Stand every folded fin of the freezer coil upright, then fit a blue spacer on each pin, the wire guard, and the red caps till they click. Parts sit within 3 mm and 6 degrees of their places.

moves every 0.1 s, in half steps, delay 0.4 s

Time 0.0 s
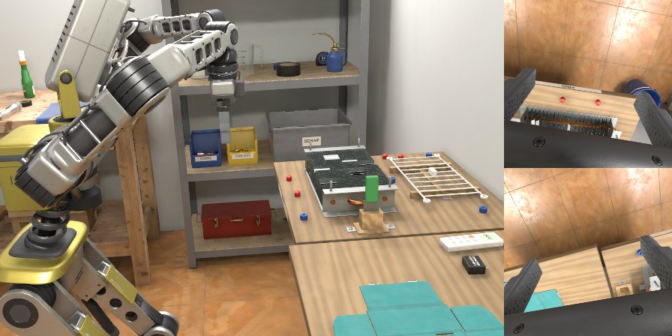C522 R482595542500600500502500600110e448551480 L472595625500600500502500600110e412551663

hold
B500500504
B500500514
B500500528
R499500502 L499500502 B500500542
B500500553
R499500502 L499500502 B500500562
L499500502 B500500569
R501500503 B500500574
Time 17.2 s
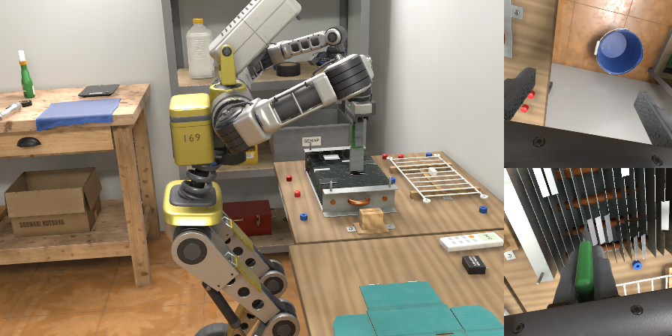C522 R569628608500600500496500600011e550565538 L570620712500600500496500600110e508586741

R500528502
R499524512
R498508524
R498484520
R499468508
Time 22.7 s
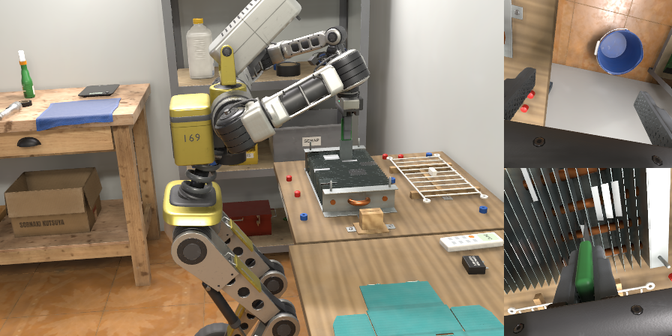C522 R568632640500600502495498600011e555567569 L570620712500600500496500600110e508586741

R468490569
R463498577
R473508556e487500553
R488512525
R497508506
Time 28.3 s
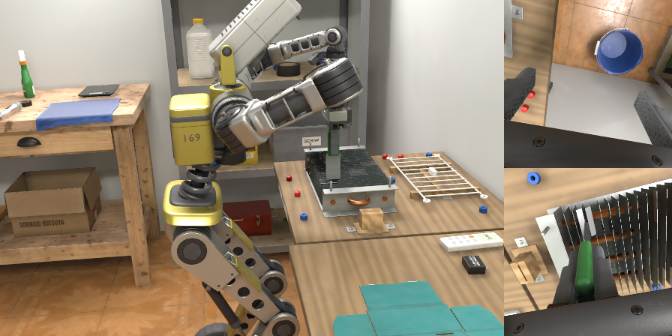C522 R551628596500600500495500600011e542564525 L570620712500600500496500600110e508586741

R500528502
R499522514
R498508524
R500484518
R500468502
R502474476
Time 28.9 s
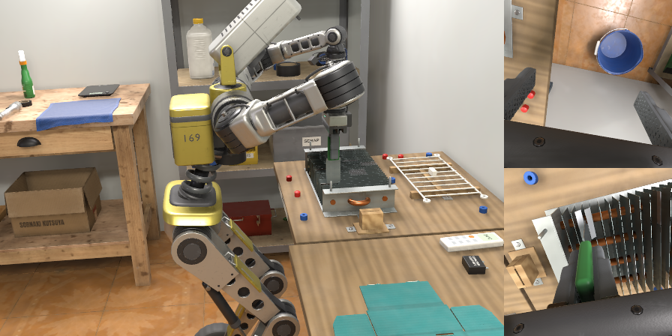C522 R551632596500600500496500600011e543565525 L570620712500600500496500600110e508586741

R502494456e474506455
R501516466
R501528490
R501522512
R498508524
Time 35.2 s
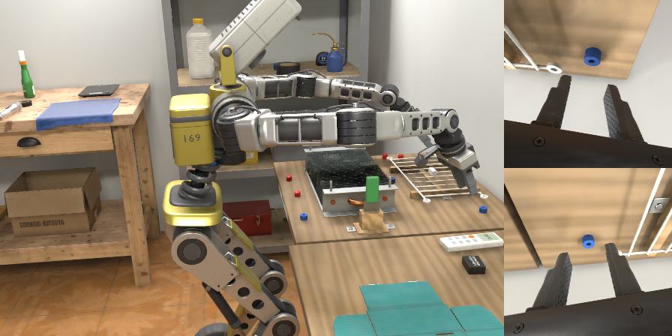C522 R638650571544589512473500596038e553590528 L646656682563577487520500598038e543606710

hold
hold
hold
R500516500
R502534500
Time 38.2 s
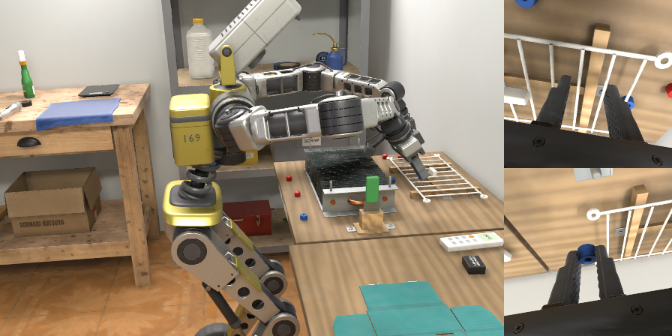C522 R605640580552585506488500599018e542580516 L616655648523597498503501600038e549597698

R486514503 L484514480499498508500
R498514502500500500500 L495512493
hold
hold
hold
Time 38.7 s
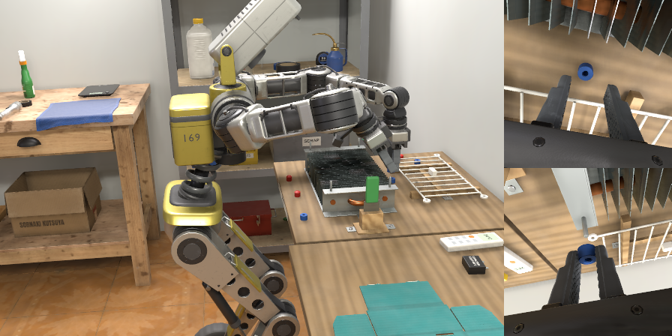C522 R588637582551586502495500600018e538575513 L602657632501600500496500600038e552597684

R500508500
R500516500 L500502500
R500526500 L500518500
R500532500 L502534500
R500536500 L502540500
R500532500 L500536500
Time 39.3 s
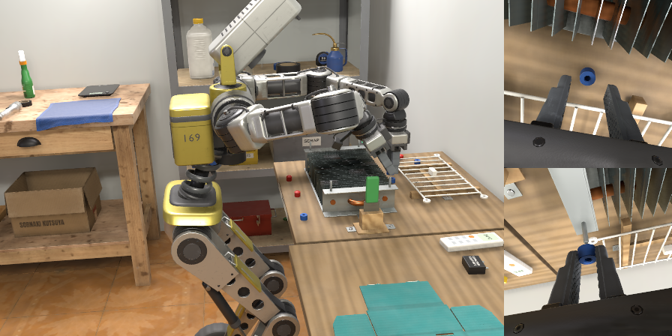C522 R587639582551586502495500600018e539576513 L602658631500600500496500600038e552598684

R500518500 L500522500
R500506500
L500500500
R500500500500500500519 L500500500500500500462
hold
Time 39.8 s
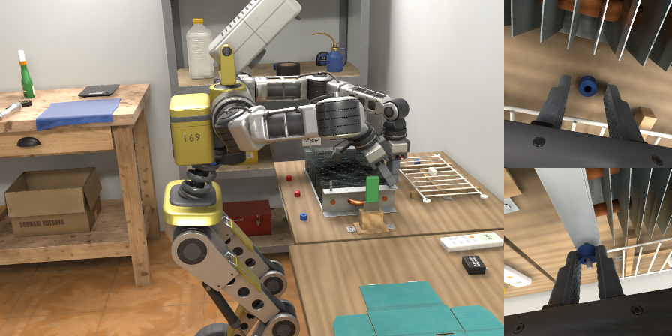C522 R587647582551586502495500600018e541580514 L602665631500600500496500600038e552602683

hold
hold
R500496500 L500496500
R500478500502502502500 L498478500
R498456500504504504500 L496454504
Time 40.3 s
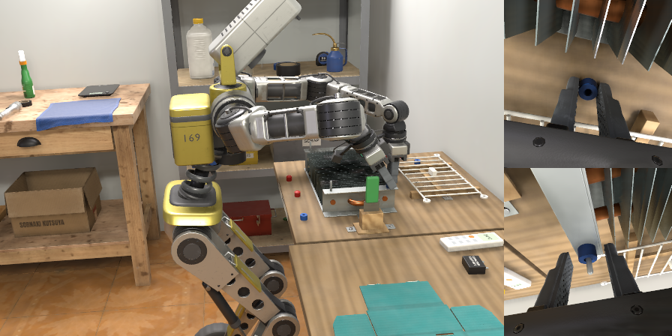C522 R587648582551586503495500600037e541580514 L602666631500600500495500600019e552603683

R498428502503508506500e490488495 L485426511e496456524
R498406500505510510500e482458500 L470408517
R496394500507510513500e478444504 L449414530
R490394501507510511500e479452506 L428430540
R474408498507512513500 L415454549
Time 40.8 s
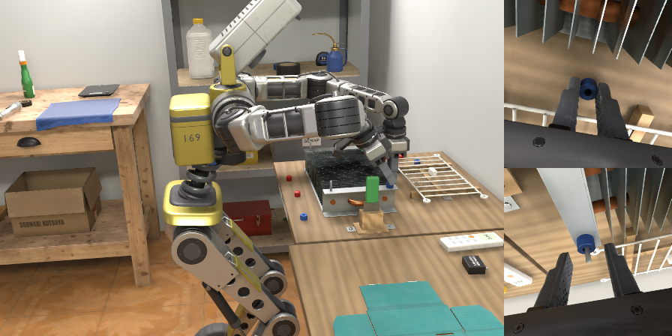C522 R587643582550586503496499600037e540579513 L601662632500600500496500600019e552601684

R460426494509514515500 L409470554
R460456494510518519500 L407480556
R466488497512520521500 L405484556
R468506497512522523500 L405486556
R464512495514522525500 L405484556
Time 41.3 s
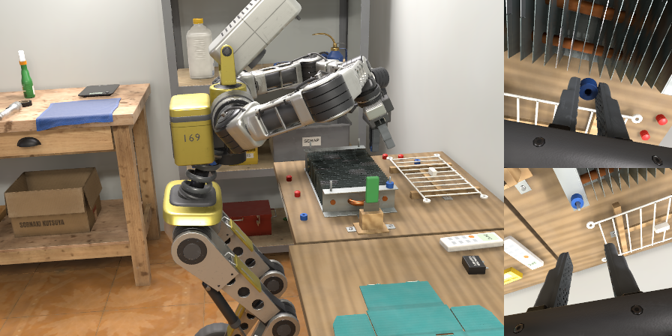C522 R584617582541591504507493600037e534568513 L586642640501600500496500600019e547589701

R458518494514522525500 L405484556e438490567
R454524494514524525500 L407486554
R450532496514524525500 L422496545
R446536495514522523500e480520474 L443508533
R444538493514522523500e474522472 L470520517
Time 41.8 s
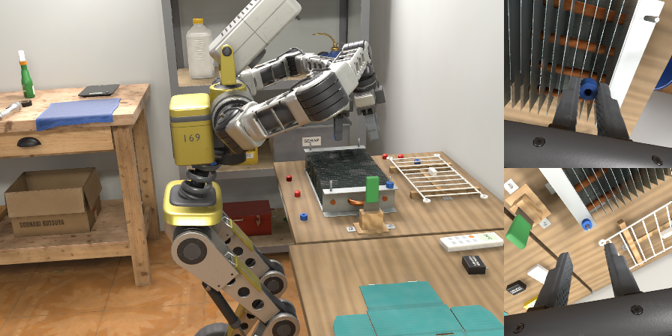C522 R574612581523597508527485595037e532568511 L561637655501600500496500600019e534588722

R444538495514522525500 L490526505
R446540495514524525500 L500518500
R446538495514524525500
R444536495516522526500
R446536493516522524500
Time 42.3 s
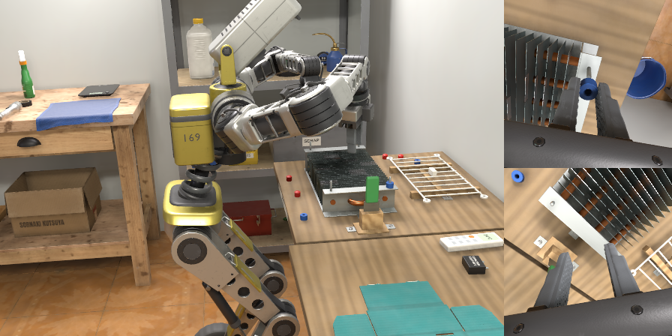C522 R561620579504598518551482584037e527574504 L543637666500600500496500600019e521588734

R446536495514522523500
R446536495514522525500
R452534496514522525500
R460530496514524523500
R468524499514524523500
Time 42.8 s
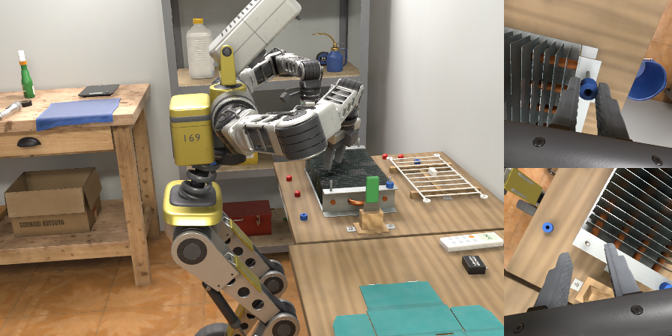C522 R546631578487593533571486568037e518584496 L543639666500600500495500600019e521589734

R474526500512520523500
R470552497507512515500
R468576495
R476572496
R488554497
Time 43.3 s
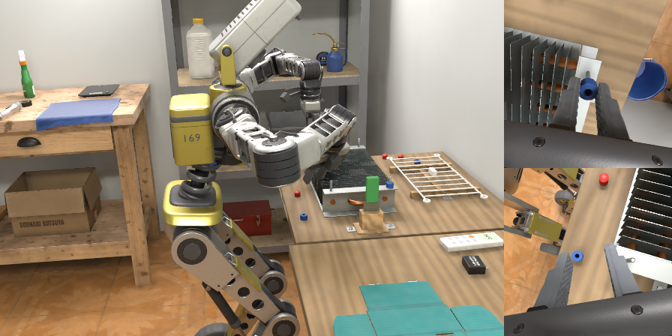C522 R534639577476584549587496550037e506594491 L543639666500600500495500600019e521589734

R498530498
hold
hold
R500500500
L500502500
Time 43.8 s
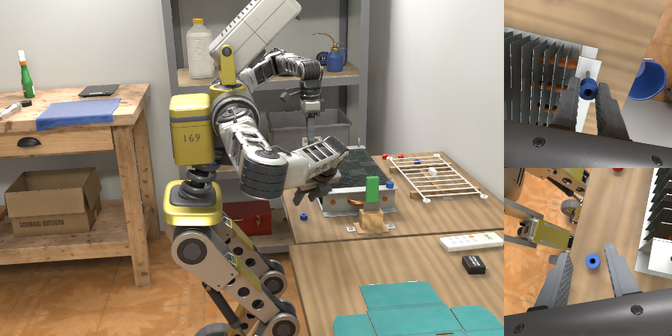C522 R527655576473580553589500545037e501599489 L543639666500600500495500600019e521589734

L500508500
R500502500 L500516502
R500518500 L502524502
R500534500 L500532500
R502540500 L500536500
R502536500 L500532500
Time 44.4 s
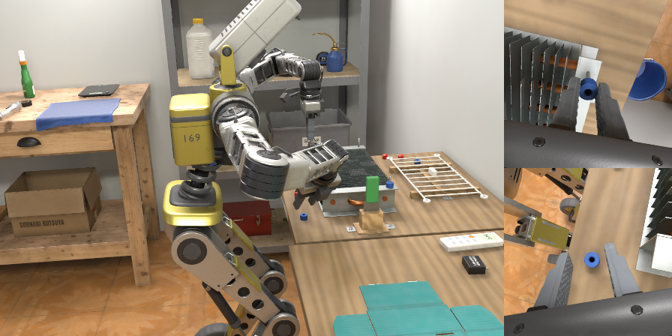C522 R528656576473580553589500545037e501599489 L543640666500600500496500600019e521589734

R500522500 L500518500
hold
L500500500
R500500500500500500463 L500500500500500500518
hold
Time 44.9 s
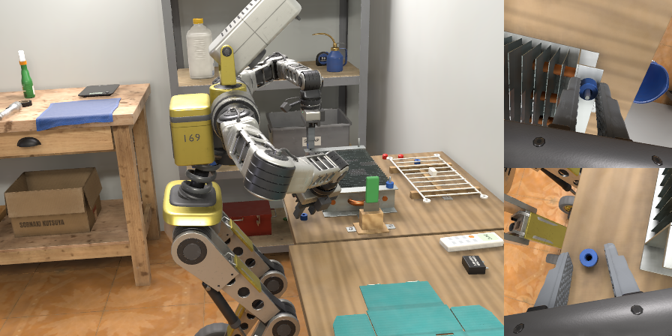C522 R528664576473580553589500545037e503600490 L543648666500600500495500600019e521593734

hold
hold
R500496500 L500496500
R500478500 L500478500
R502454500 L502458500
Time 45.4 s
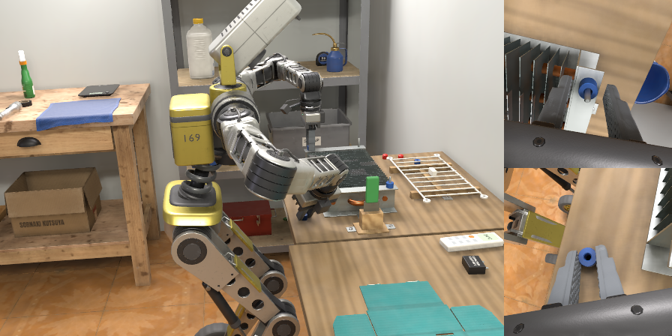C522 R528665576473580553589500545018e504600490 L543648666500600500495500600037e521594735

R512428505 L510444503
R519416508500498500500 L519442510500498500500
R517434508502486500500 L533464517502492496500
R514462505502474502500 L548490522505486490500
R512478505500466502500 L571506532507480487500e500496500
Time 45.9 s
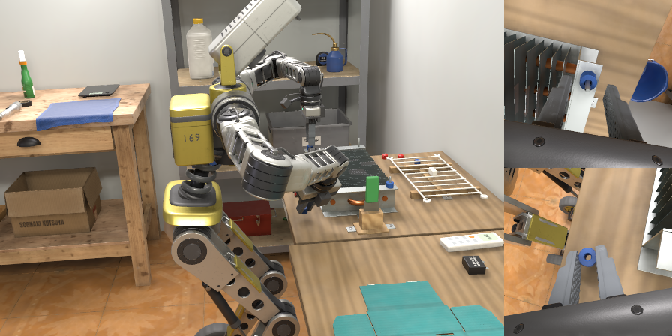C522 R528658576473581553589500545018e502599490 L543642666500600500495500600037e521592734

R510482503500464500500e556472521 L591512542508476483500e502498498
R510482503500462500500 L600512549508474481500
R514482503500462500500 L602512549508474481500
R516482503500464500500 L604512549508474483500
R516482501500464500500 L604510549508474483500
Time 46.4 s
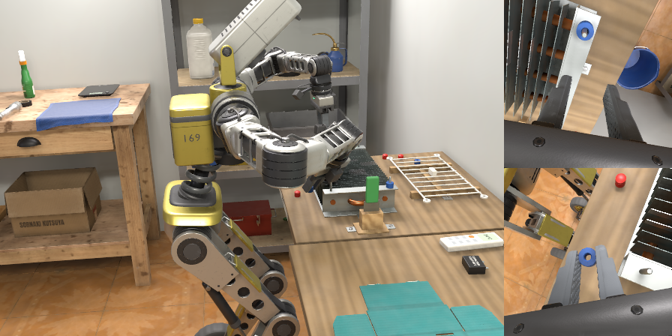C522 R532645578463580547578500562018e511595492 L557637672507600504483497599037e521589734

R518484504500462500500 L602510549508474481500e522504484
R520484504500462500500 L602512549508474481500e526500478
R522484504500464500500 L602512549508474481500e531500473
R522482504500464500500 L602510549508474481500
R522482504500462500500e542480542 L602508549508474481500
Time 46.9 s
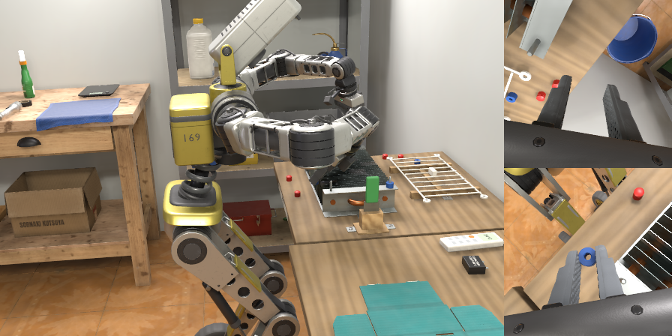C522 R536640579449580531552500585018e525589499 L584640686521597514459495591037e524590732

R522484504500462500500 L598510549508474481500
R522486504500464500500 L579508539507480485500
R520488502500466500500 L556506527505486488500
R516496501500474500500 L529502513503492492500
R510508503500484500500 L510502505
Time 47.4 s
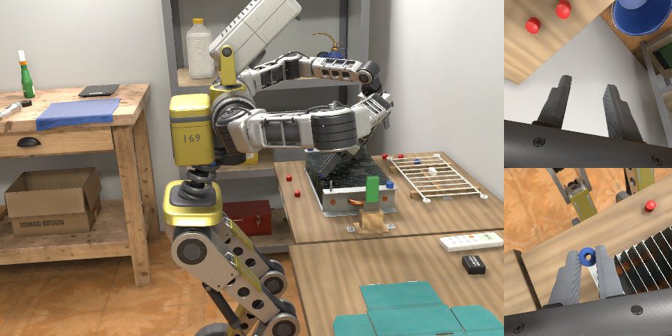C522 R542635580441580511519500598018e538584509 L612642699531591528438498578037e533591724

R506520503 L502500500
R502526500500498500500
R500518500
hold
R500500500500500498500
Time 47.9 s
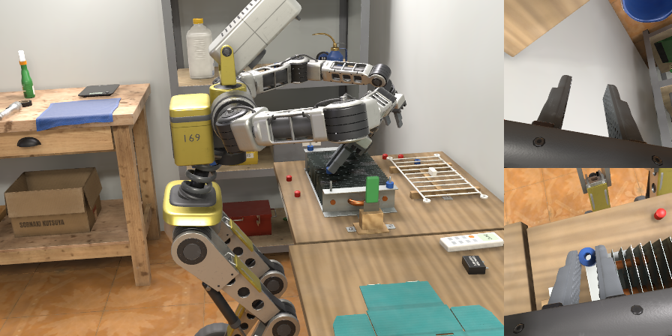C522 R546635580440580497496500600018e545583518 L622644704534588533430500572037e538593718

hold
hold
R500508498
R502516498
R500526500e504502504
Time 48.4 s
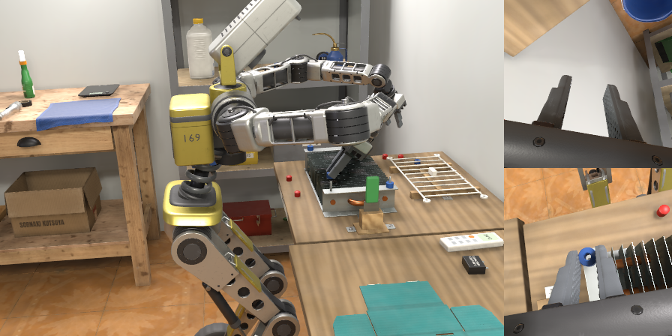C522 R546638580441580497495500600018e546585518 L622644704535588533431500572037e538593718

R500532502e504506502
R500534500
R500532500500500500519
R500520500
hold
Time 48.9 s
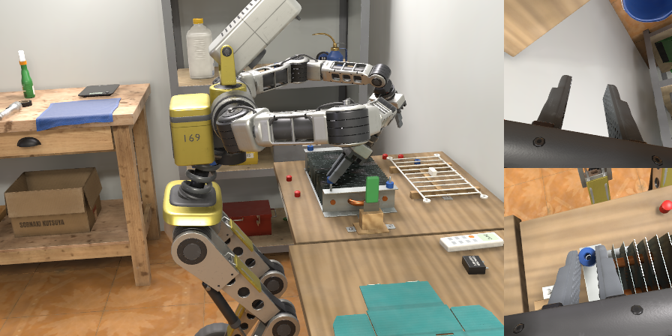C522 R546642580441580497495500600018e546585518 L622644704535588533431500572037e538593718

hold
R500496500
R504478502
R510460505
R523460512500500496500
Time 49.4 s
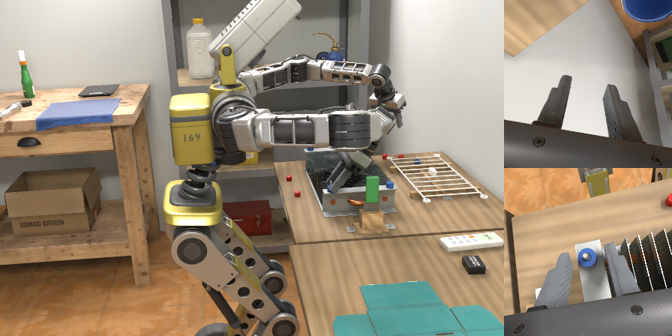C522 R546647580441580497495500600037e547588519 L622644704535588533431500572037e538593718

R536472521501500490521
R550488529502500482500e514480527
R561502534501500472500e515480531
R578512543501500466500e520482542
R592516550501500464500
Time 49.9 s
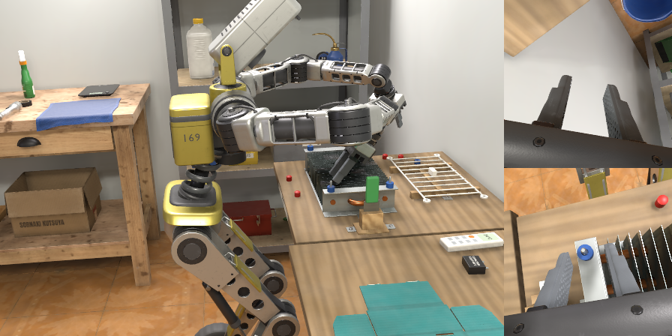C522 R550640582442582497495500600037e547586520 L622644704535588533431500572037e538593718

R600518553501500462500
R601516555503500462500
R601516555503500462500
R601516555502500460500
R601514555502500460500e515496558
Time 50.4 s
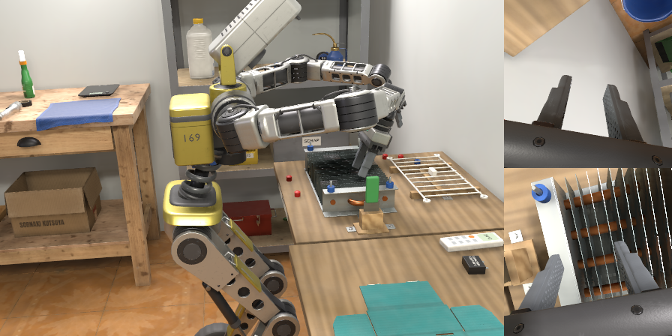C522 R570642593467594498495501600058e553581530 L622644704535588533431500572037e538593718

R601512555501500462500e514498564
R601512555501500462500
R601514555504500460500
R601512555504500460500
R600510553501500462500
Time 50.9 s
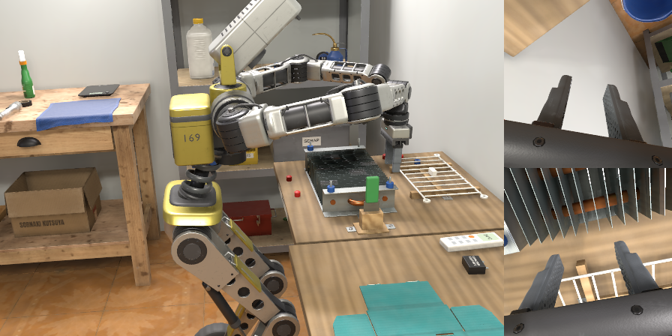C522 R597645608502600500495500600058e558581546 L622644704535588533431500572037e538593718

R584510546501500468500
R563508534502500474500
R538512520502500482500
R521516510
R510512503
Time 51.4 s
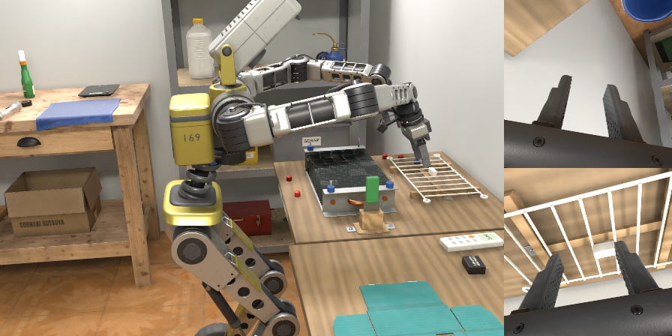C522 R624648623535594501495501600058e561585564 L622644704535588533431500572037e538593718

hold
R500500500500500498500
hold
hold
R500516500
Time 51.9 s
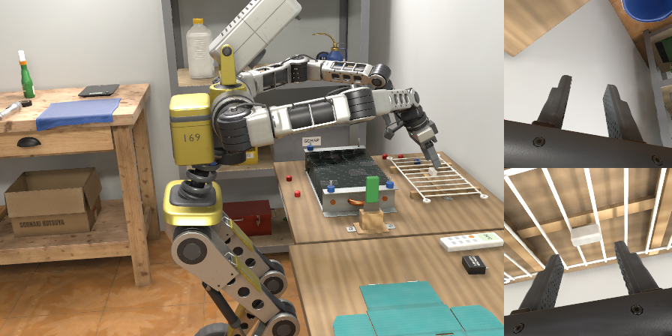C522 R632651627544590502495500600058e561589572 L622644704535588533431500572037e538593718

R500530500
R500536500
R500532500
R500520500
hold
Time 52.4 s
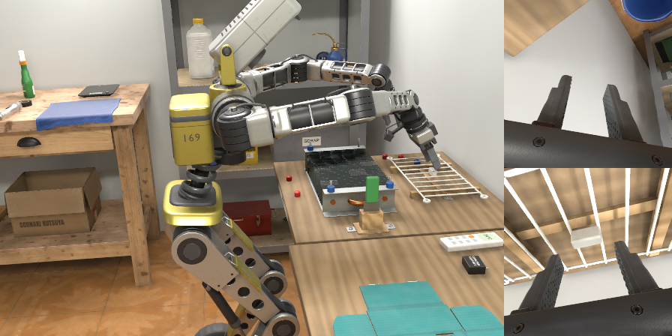C522 R632653627545589502495500600058e561590571 L622644704535588533431500572037e538593718

hold
R500500500500500500460
R500500500500500500460
R500500500500500500460
R500500500500500500490
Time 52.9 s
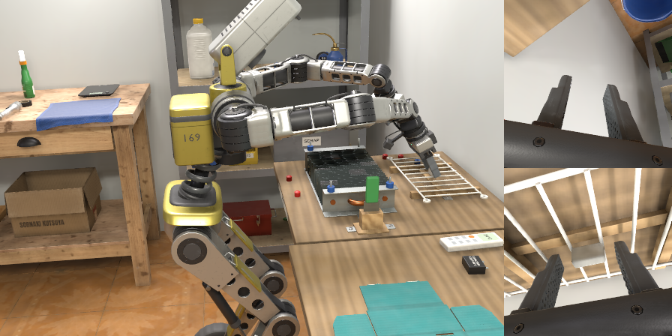C522 R632658627545589502495500600058e561593572 L622644704535588533431500572037e538593718

R500496500500500500490
R500476500500500502490
R496448498
R487418489
R472400479
R455404464
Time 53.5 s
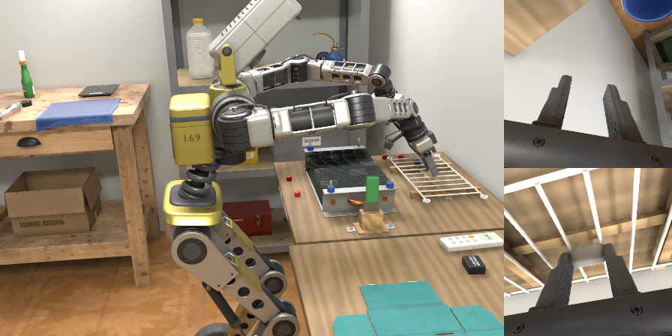C522 R631658627544590502495500600034e561593572 L622644704535588533431500572037e538593718

R438420452e479428420
R425440441
R418454434500500500500 L500500496
R414464432 L506504482
R412468432 L511510465
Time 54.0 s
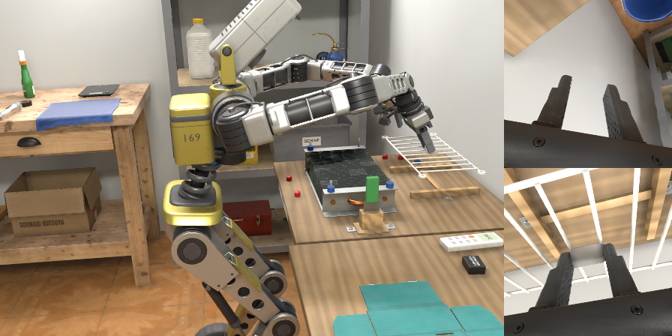C522 R624636621544590502495500600034e560580563 L622644704535588533431500572037e538593718

R412470432 L517518441
R412468430 L523524420
R414468430e443482421 L526528408
R414470432e439488424 L528528408
R416474434e438500426 L526528410
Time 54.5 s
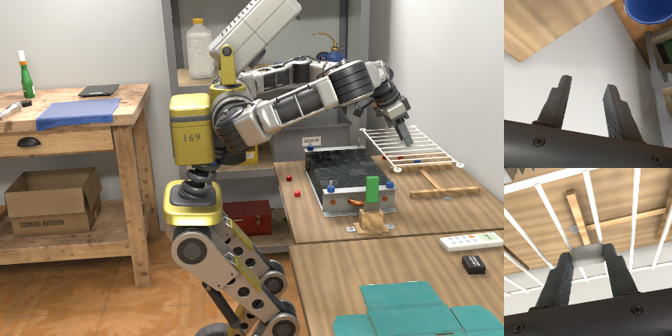C522 R602625604545589502495500600034e551567538 L623645699535588533431500572037e540594716

R423484441e442510435 L526526416
R447508459e462514456 L517526439
R472528479 L509524467
R491524493 L505514488
L502506496
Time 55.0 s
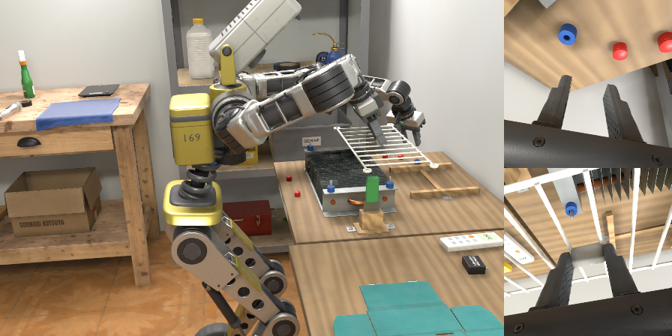C522 R579617585545589502495500600034e536565517 L630653675534588534430500572037e550598696

hold
hold
L500516500
L500534500
L500542500e501512492
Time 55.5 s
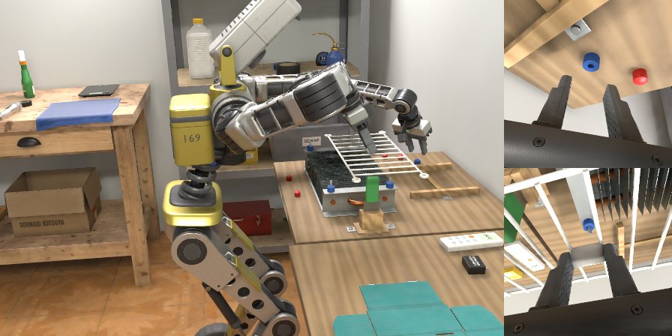C522 R573621581544590502495500600034e531568510 L633657668535588534430500572037e552601687

L500536500e501510492
L498522500e500510498
hold
hold
L500498500500500500463
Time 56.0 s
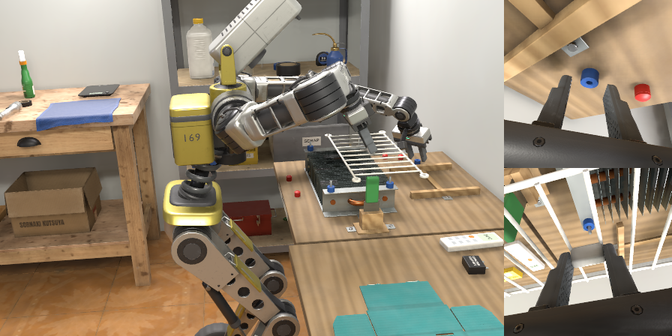C522 R574621581544590502495500600034e531567510 L633663668535588534431500572037e552603686

hold
hold
L500500500
L500496500
L498478500
